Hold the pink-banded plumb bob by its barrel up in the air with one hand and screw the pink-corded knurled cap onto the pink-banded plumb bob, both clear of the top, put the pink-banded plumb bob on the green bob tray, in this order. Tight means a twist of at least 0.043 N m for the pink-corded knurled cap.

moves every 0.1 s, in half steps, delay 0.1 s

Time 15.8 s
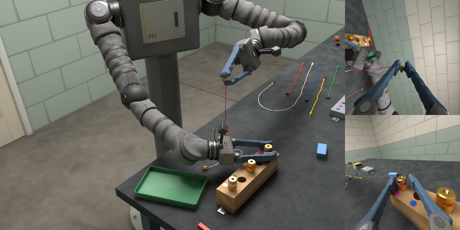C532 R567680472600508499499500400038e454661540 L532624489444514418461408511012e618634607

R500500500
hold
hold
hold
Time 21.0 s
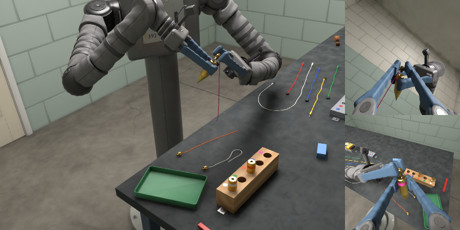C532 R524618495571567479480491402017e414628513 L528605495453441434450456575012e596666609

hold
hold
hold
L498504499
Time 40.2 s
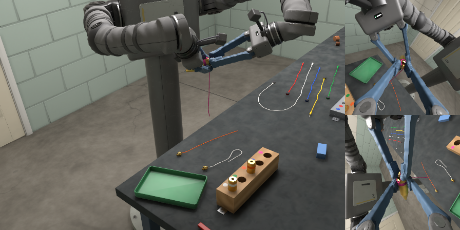C532 R518614496534563570517569430017e442593511 L521609492411542518512482598012e586570563

L502500501369562527500
L502500501369562527500
L502500501369562527500
L501500498369562527500e511524499
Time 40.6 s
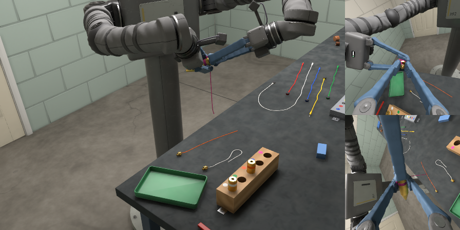C532 R518614496535563570517569430017e442593511 L522609492411542518542557570012e589575563

L501500498369562529500e504512499
L501500498369562527500e501504498
L502500501369562527500e500502500
L502500501369562527500e500500500
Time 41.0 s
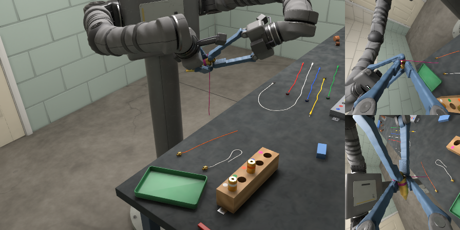C532 R518614496535563570517569429017e442593511 L521609492411542518541591492012e590578563

L502500501369562527500e500500500
L501500498369562527500e500500500
L501500498369562527500e500500500
L501500498369562527500e500498500
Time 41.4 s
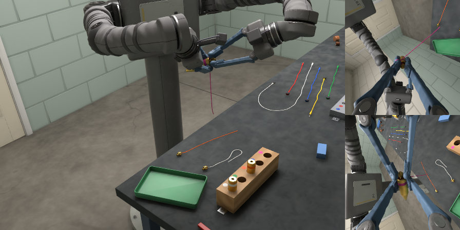C532 R518614496534563570517569430017e442593511 L521609493411542519511558420012e590578563

L503500499369562529500e500500500
L502500501369562529500e502500501
L502500501369560527500e500498500
L500500500369560527500e502500501
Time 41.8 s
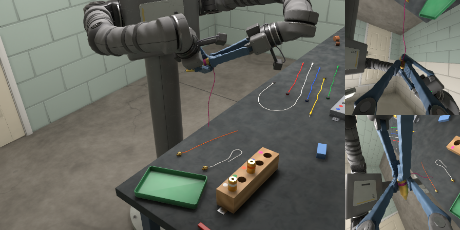C532 R518614496534563570517569430017e442593511 L521610492411541519472483405012e590578563

L501500498367560526500e500500500
L501500498367562526500e498498499
L502500501367562526500e503508499
L502500501369562527500e506520500
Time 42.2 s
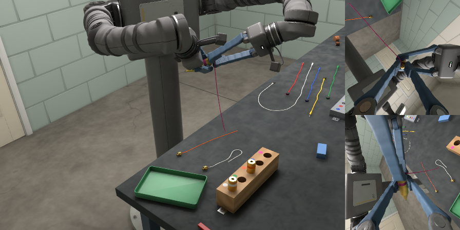C532 R518614496535563570517569429017e442593511 L521610492411542518455420460012e590578563

L502500501378558526500
L503500499389552523500
L503500499414540518500
L502500501439528514510e509540499
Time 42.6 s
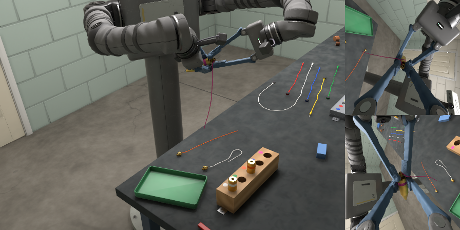C532 R518614496534563570517569430017e442593511 L521610492411542519467413537012e592582563

L502500501466516508507e509536499
hold
L503500499
hold
